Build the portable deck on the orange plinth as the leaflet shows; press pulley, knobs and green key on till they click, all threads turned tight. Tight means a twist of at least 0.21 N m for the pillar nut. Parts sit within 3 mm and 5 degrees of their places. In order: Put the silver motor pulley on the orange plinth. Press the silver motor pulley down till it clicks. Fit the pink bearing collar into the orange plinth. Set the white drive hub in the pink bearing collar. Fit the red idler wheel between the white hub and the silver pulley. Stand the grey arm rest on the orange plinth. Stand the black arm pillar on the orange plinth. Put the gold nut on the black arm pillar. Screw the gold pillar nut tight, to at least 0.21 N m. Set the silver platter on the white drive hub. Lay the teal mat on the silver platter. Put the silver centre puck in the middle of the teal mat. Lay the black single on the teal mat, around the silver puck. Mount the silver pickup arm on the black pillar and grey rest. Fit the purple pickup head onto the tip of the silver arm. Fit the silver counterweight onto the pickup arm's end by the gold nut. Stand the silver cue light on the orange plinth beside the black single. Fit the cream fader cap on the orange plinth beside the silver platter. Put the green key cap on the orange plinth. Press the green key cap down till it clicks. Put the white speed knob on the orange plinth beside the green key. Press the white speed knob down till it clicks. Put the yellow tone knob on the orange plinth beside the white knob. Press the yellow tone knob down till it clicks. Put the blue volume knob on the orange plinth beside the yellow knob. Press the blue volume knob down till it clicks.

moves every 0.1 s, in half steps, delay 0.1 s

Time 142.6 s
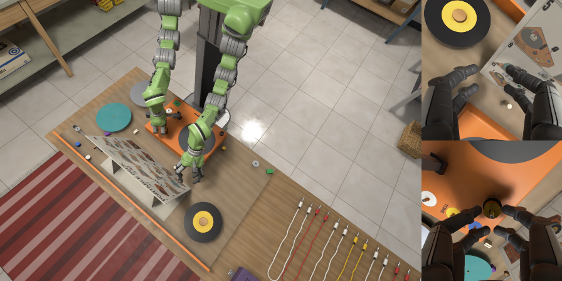C564 R462753389500600501512501401031t519478646i518524646m482510642r482489642e466712463 L498747324484587453401483502042t518529646i518471646m482470647r482530647e528734416

R510496490499382499500i500499501m500510504r500490504
R513498493499380499500t500499501m500507502r500493502
R514498494499380499500e507490493
R517498497499382501500e508498492
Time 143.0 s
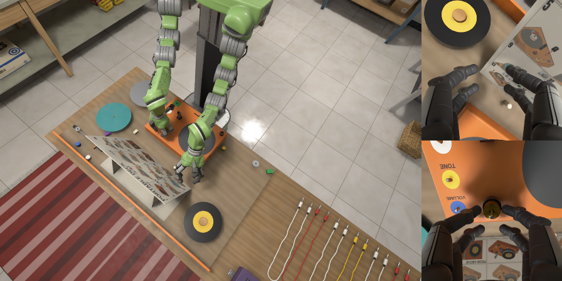C564 R464753386500600501582500443031t519477646i518524647m482521646r482479646e467706462 L498747325484587453401483502042t518529646i518471646m482470647r482530647e528734416

R518498501500382500500e507502496
R518496504500380500500r500499500e507502499
R517498508500380500500m500501500e507502501
R516498513500380500500e507506507
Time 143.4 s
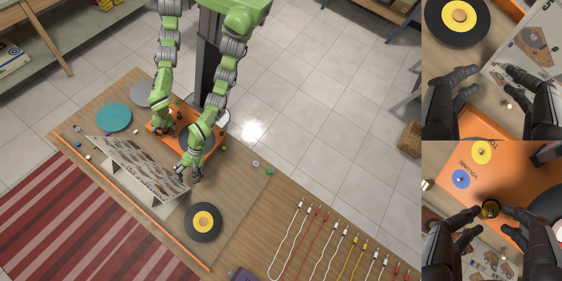C564 R468753385500600501597500523032t519476647i518524647m482523646r482477646e469706461 L498747325484587453401483502042t518529646i518471646m482470647r482530647e528735416

R513498516500382500500e506508508
R510500518500382500500e501508510
R507498521500380500500e501504513
R504498521500380500500e500504514 Le500498500
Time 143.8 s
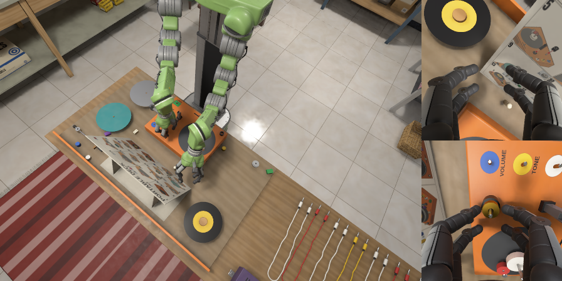C564 R470753388499600500548500588032t519476647i518524647m482524646r482476646e470707463 L498747325484587453401483502042t518529646i518471646m482470647r482530647e528734416

R500500523500380500500e500508511
R496500521501382499500
R492498520501380499500e494502511
R489498517500380500500e494506508
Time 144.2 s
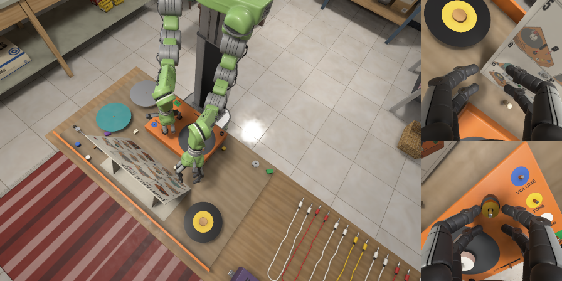C564 R471753391500600500466500594032t519476647i518524647m482524646r482476646e470708467 L498747325484587453401483502042t518529646i518471646m482470647r482530647e528734416

R486498514500380500500e493508507
R484496513500382500500e490502501
R484498510500388500500e490500501
R489500506500428500500
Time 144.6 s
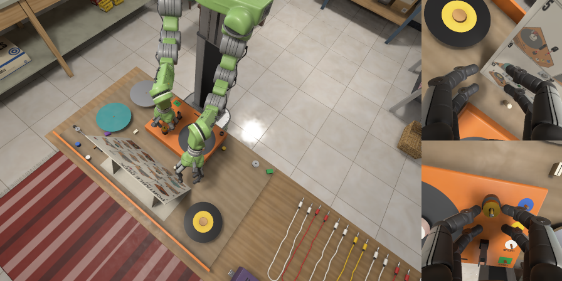C564 R468753394500600500407500537032t519476647i518524647m482524646r482476646e469709469 L498747325484587453401483502042t518529646i518471646m482470647r482530647e528734416

R496500504500470500500
hold
hold
R500498503500502500500t500503500i500497500m500498500r500502500
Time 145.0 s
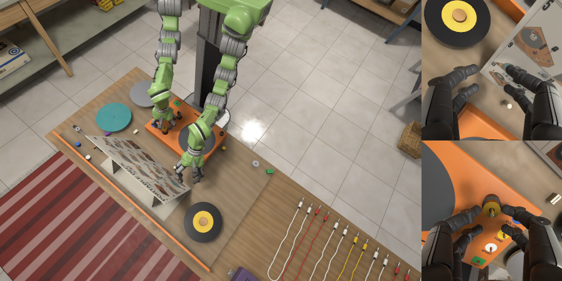C564 R467753394500600500400500505032t519476647i518524647m482524646r482476646e468709470 L498747325484587453401483502042t518529646i518471646m482470647r482530647e528734416

R500498503500506500500t500505500i500495500m500496500r500505500
R501498504500514500500t500505500i500495500
R504498504500526500500t500505500i500495500m500496500r500505500
R510498501500562500500t500501500i500499500m500496500r500505500
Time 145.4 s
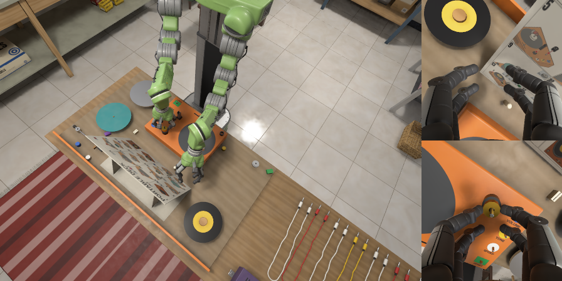C564 R467753394500600500401500511024t519480647i518520647m482521646r482480646e468709469 L498747325484587453401483502042t518529646i518471646m482470647r482530647e528734416

R514498497500598500500m500496500
R514500494500616500500m500496500e507514484
R511500492500620500500t500507498i500490497m500495498r500505498e504506484 Le500496500
R508498489499622501500t500513496i500483494m500489496r500512495e506500483
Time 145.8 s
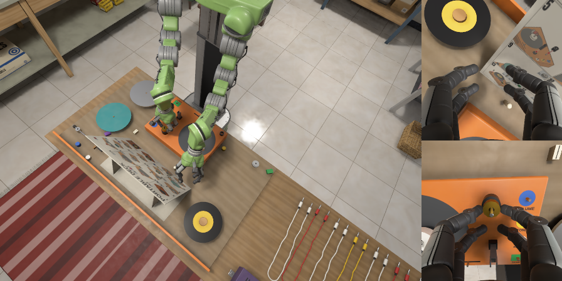C564 R470753393500600500429500571025t519480647i518521647m482516646r482484646e470712467 L498747325484587453401483502042t518529646i518471646m482470647r482530647e528734416

R506498486499622501500t500517493i500478491m500484492r500518492e504494482
R503498486499622501500m500487494e500494483
R500496486500622500500t500517493i500479491m500491496r500509496
R496496487500622500500t500516494m500492497e496502479 Le500498497
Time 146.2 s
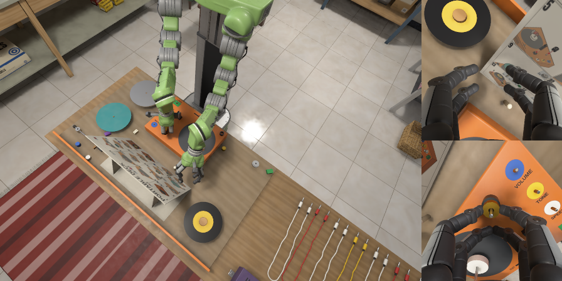C564 R471753389500600500518500598020t518482647i518518646m482507642r482495642e471712463 L498747324484587453401483502042t518529646i518471646m482470647r482530647e528734416

R492496489499622499500i500479492r500507497e494504480 Le500494497
R489496492499622501500e493504484 Le499494499
R486496494499622501500
R483498497500622500500e492500489
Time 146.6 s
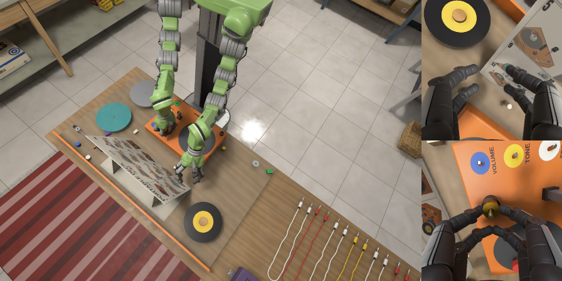C564 R469753386500600500581500559020t518481647i518517647m482507642r482495642e470712461 L498747324484587453401483502042t518529646i518471646m482470647r482530647e528734416

R482498501500622500500e489494494
R480498506500622500500e489494497
R482498510499622501500e489502500
R483498514500622500500i500481492m500494497r500506497e489504503
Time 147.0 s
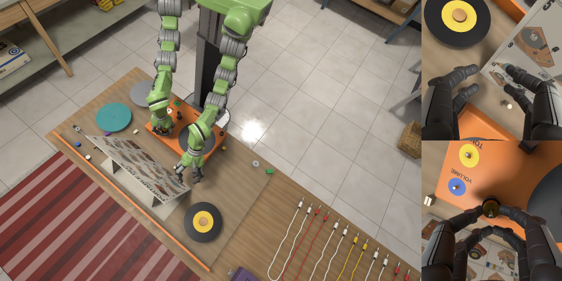C564 R466753385500600500597500477020t518482647i518518647m482507642r482495642e468712459 L498747324484587453401483502042t518529646i518471646m482470647r482530647e528733417

R486498517500622500500e490500507 Le500500497
R489498520500622500500e493498510 Le499502496
R492498523500620500500t501515495m500494498r500506498e494498514 Le499504496
R496498524500620500500i499481493m500495498r500505498
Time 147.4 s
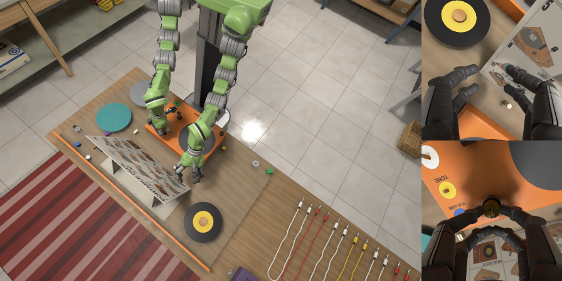C564 R462753387500600500546500411020t518482647i518518647m482507642r482495642e467713461 L498747324484587453401483502042t518529646i518471646m482470647r482530647e528734416

R500498523500622500500t501513495i499481493
R503498523500622500500t500512495i499482493m500496498r500504498
R508498523500622500500t500511495i499484494m500498499r500502499
R511498520500622500500t500510496i499485495m500499500r500501500
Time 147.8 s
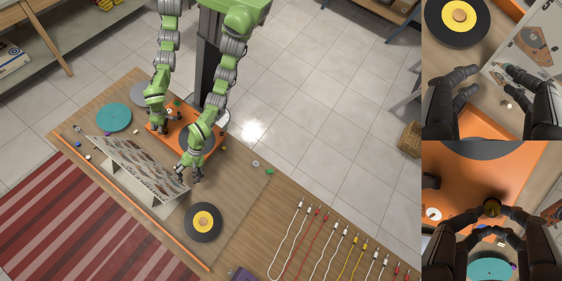C564 R463753392500600500453500412020t518483647i518519647m482507643r482495643e466718464 L498747325484587453401483502042t518529646i518471646m482470647r482530647e528734416

R513498516500614500500i499486495m500499500
R508498511499572499500t500511496i499483494m500497499r500503499
R504498507499530499500i499483494
Ri499483494e497488500
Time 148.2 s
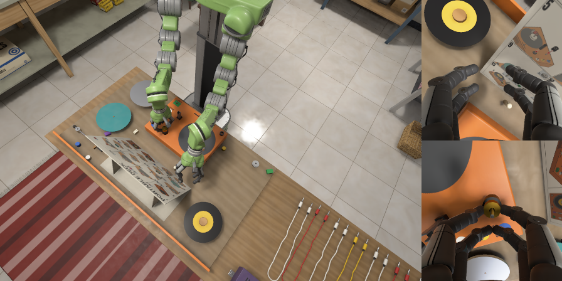C564 R464753393500600499415500448021t518482647i518519647m482508643r482494643e467719466 L498747325484587453401483502042t518529646i518471646m482470647r482530647e528734416

Ri499484494
hold
R500498503500498500500t500508497i499488496m500498499r500502499
R500498503500494500500t500503499i500496499m500499500r500501500
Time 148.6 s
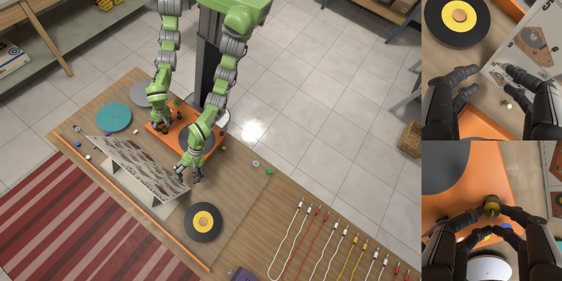C564 R464753393500600500414500449021t518482647i518519647m482508643r482494643e467718466 L498747325484587453401483502042t518529646i518471646m482470647r482530647e528734416

R499498504500490500500t500499500i500501500m500501500r500499500
R497498503500478500500t500499500i500501500
R494498500500460500500t500498500i500501500m500502500r500498500
R492498494500428500500t500497500i500502500m500503500r500497500
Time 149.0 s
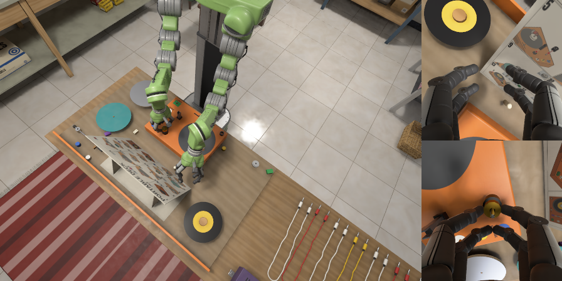C564 R464753393500600500421500439025t518481647i518521647m482509643r482493643e467718466 L498747325484587453401483502042t518529646i518471646m482470647r482530647e528734416

R490498490500398500500t500494500i500505500m500508501r500491501
R493498487500384500500i500505499m500511502r500487502
R494496486500382500500t500498499i500503499m500511502r500487502
R500496486500380500500i500499499m500508502r500491502
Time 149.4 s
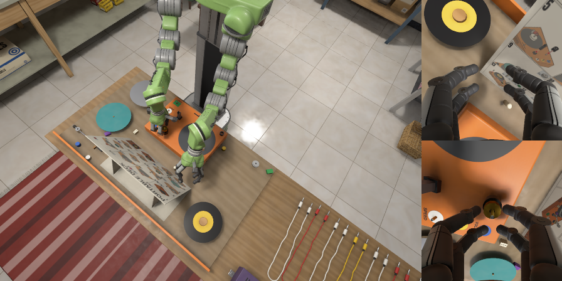C564 R462753390500600501479501402035t518475647i518526647m482517645r482484644e466714465 L498747325484587453401483502042t518529646i518471646m482470647r482530647e528734416

R503498486499380499500i500498500r500495502
R507498487499380499500m500503501r500497501
R508498489499382499500
R514498492500382500500e506486489
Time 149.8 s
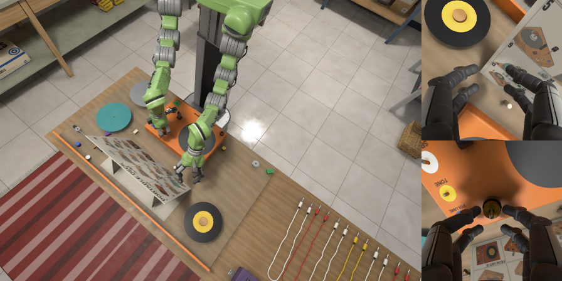C564 R463753387500600501560500420032t518476646i518524647m482523646r482477646e466708463 L498747325484587453401483502042t518529646i518471646m482470647r482530647e528734416

R516498496500380500500e507496490
R517498497500380500500e507498493
R517496500499380499500e508498497
R517498506499382499500e507502499
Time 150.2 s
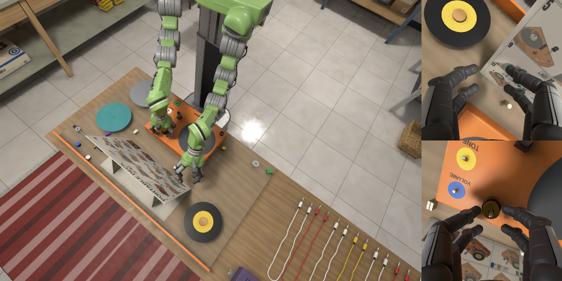C564 R466753385500600501600500492032t518476646i518524647m482524646r482476646e468706461 L498747324484587453401483502042t518529646i518471646m482470647r482530647e528734416

R518498510500382500500e508504503
R516498513500380500500e510506504
R513498516500380500500e507506507
R510500518500380500500e504504513 Le499500499
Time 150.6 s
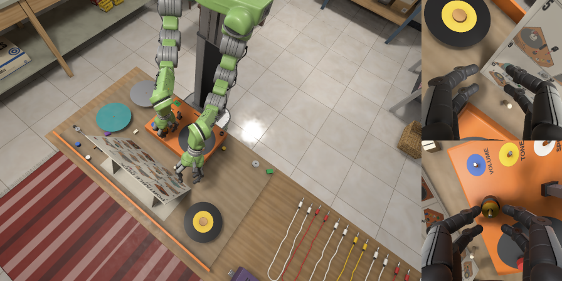C564 R470753386500600500572500569032t518476646i518524647m482524646r482476646e470707462 L498747325484587453401483502042t518529646i518471646m482470647r482530647e528734416

R508498520500380500500e504506513
R504498521500380500500e503510511
R500498523500382500500e499506513 Le500502497
R496500521500382500500e499504513
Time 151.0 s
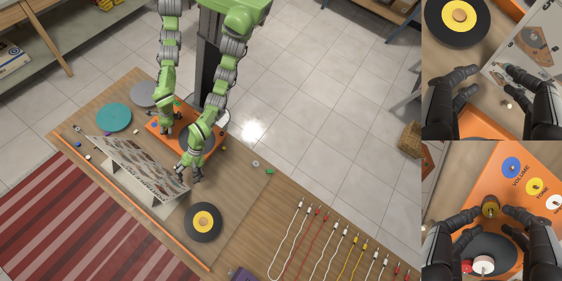C564 R471753390499600500496500600032t518476646i518524647m482524646r482476646e471708465 L498747325484587453401483502042t518529646i518471646m482470647r482530647e528734416

R492500520501380499500e496504510
R489498517501380499500e494504506
R487498516500380500500e492504506
R484500513500382500500e492498506 Le499502499
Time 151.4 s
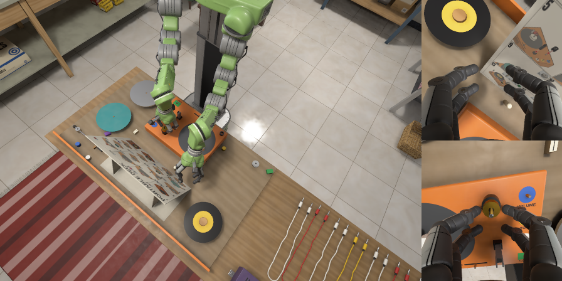C564 R470753393500600500423500564032t518476646i518524647m482524646r482476646e470709468 L498747325484587453401483502042t518529646i518471646m482470647r482530647e528734416

R482498510500388500500e492498503
R487498507500426500500
hold
hold
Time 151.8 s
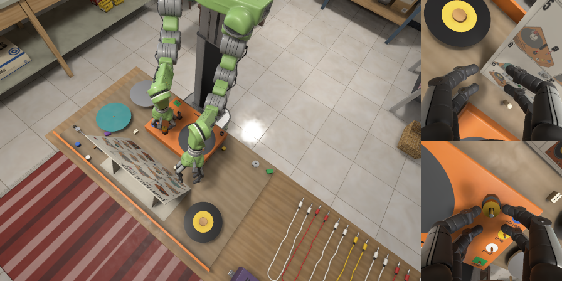C564 R467753394500600500400500505032t518476646i518524647m482524646r482476646e468710470 L498747325484587453401483502042t518529646i518471646m482470647r482530647e528735416

hold
R500498503500502500500t500505500i500495500m500496500r500504500
R500498503500504500500t500509500
R501498504500512500500t500504500i500495500m500496500r500504500
R504498504500526500500t500499500i500495500m500496500r500504500
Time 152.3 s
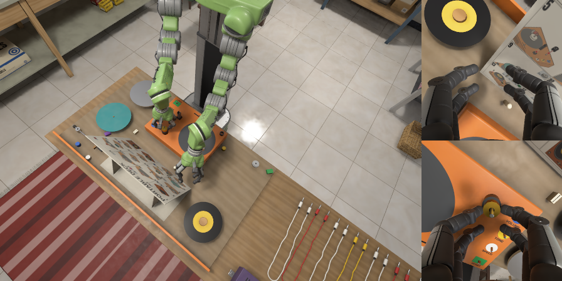C564 R467753394500600500400500507024t518481647i518521647m482521646r482479646e468709469 L498747325484587453401483502042t518529646i518471646m482470647r482530647e528735416

R508500500500562500500i500499500m500496500r500504500
R514500497500598500500m500496500r500504500
R517500494500618500500t500504499i500494498m500496499r500503499 Le500494503
R514498492500622500500t500510497i500486495m500490496r500510496e506508483
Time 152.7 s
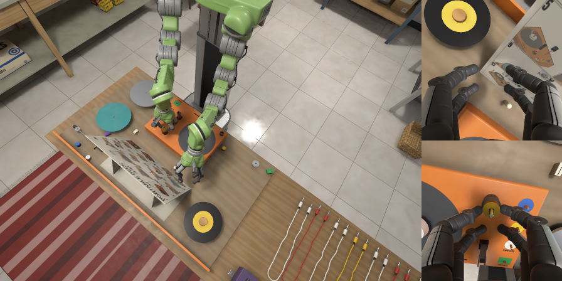C564 R469753393500600500416500555026t518479646i518521647m482516646r482483646e469712468 L498747325484587453401483502042t518529646i518471646m482470647r482530647e528735416

R510496487499622501500t500515495i500479492m500484493r500516493e504494484
R507498487499620501500i500479492e503494483
R503498486499620501500t501515495i500479492m500490496r500510496e500494483
R499498484499622499500e499502479 Le499498496
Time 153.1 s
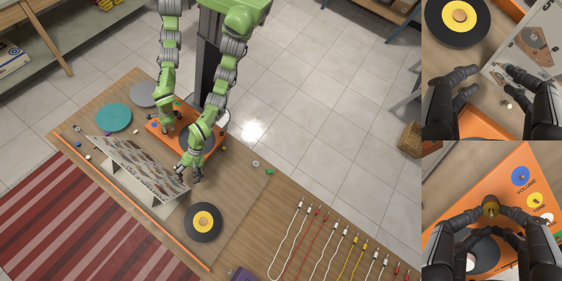C564 R471753390500600500497500600020t518481646i518517646m482506642r482494642e471712464 L498747325484587453401483502042t518529646i518471646m482470647r482530647e528734416

R494498486499622499500e496502479 Le499494499
R492498489500622500500e494504480 Le500494500
R487498490499622501500e494500483 Le500494500
R484498493499622501500
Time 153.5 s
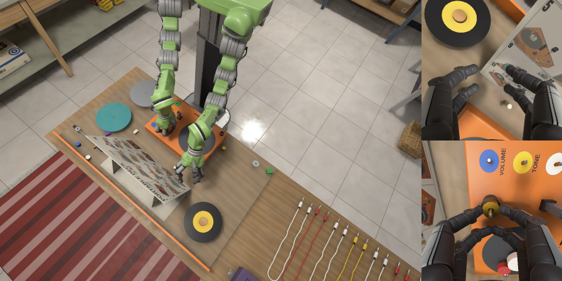C564 R470753386500600500574500567020t518481647i518517646m482506642r482494642e470712461 L498747324484587453401483502042t518529646i518471646m482470647r482530647e528734416

R482498499500622500500e493500490
R482498501500622500500e489502492 Le499496499
R480498506500622500500e490498496
R482498510500622500500e489502500
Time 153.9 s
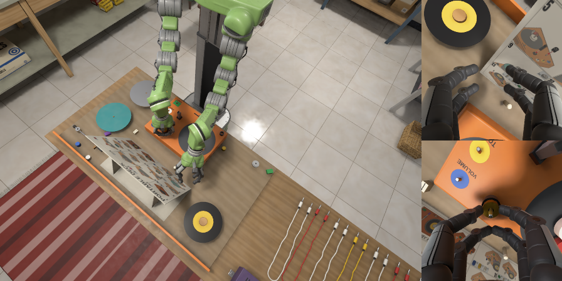C564 R467753385500600500600500499020t518481647i518517647m482506642r482494642e469713459 L498747324484587453401483502042t518529646i518471646m482470647r482530647e528733417

R483498514500622500500e489502503
R486498517500622500500e492498508 Le500506494
R489498520500622500500e492500511
R492498523500622500500e494500514 Le499504496
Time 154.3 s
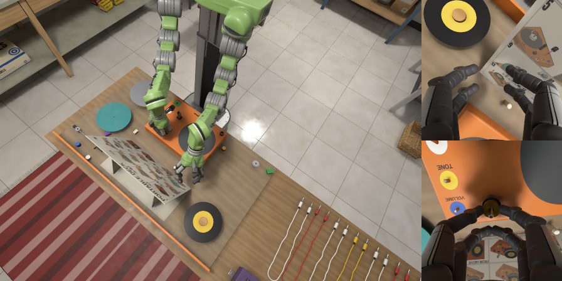C564 R463753386500600500564500423020t518481647i518518647m482506642r482494642e467713460 L498747324484587453401483502042t518529646i518471646m482470647r482530647e528733417

R496498524500620500500e497498517 Le499502496
R500500525500620500500e499496518 Le499504496
R504500524500622500500e499506513
R508498523500622500500e504514510
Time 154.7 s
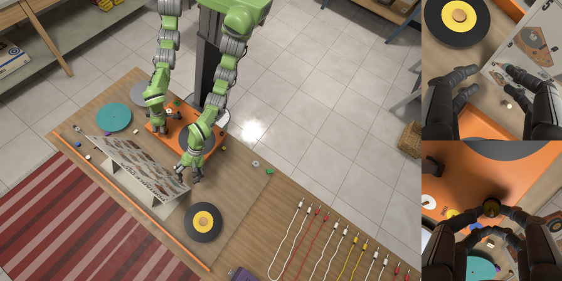C564 R462753390500600500484500401020t518482646i518518647m482506642r482494642e466713464 L498747325484587453401483502042t518529646i518471646m482470647r482530647e528734416

R513498521500620500500
R514500517500612500500
R511498511501574499500
hold
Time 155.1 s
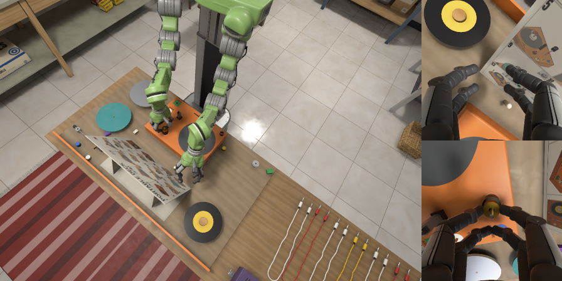C564 R464753393500600500416500446020t518482646i518518647m482506642r482494642e467717466 L498747325484587453401483502042t518529646i518471646m482470647r482530647e528735416

R501498504500506500500
hold
hold
R500498503499494499500t500511496i501484494m500495498r500505498
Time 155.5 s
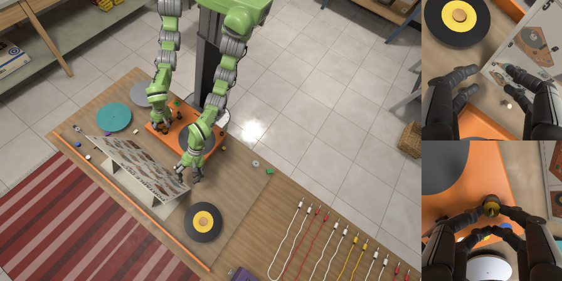C564 R464753393500600500414500449020t519482646i518518647m482506642r482494642e467718466 L498747325484587453401483502042t518529646i518471646m482470647r482530647e528735416

R500498503499488499500t500504499i500494498m500498499r500502499
R499498501500476500500t500499500i500501500m500501500r500499500
R497498500500458500500t500499500i500501500m500501500r500499500
R493498496500428500500t500498500i500501500m500502500r500498500
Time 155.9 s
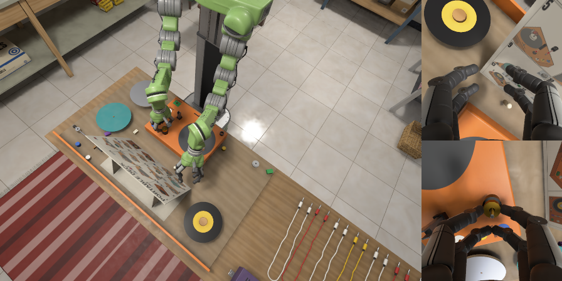C564 R464753393500600500424500435024t518481647i518521647m482507643r482493643e467717466 L498747325484587453401483502042t518529646i518471646m482470647r482530647e528735416

R492500492500400500500t500497500i500501500m500502500r500498500
R493498487500384500500t500494500i500503499m500508501r500492501
R494498486500380500500t500496500m500512503r500489503e497464489 Le499502499
R497498486500380500500t500499500i500502499m500512503r500488503
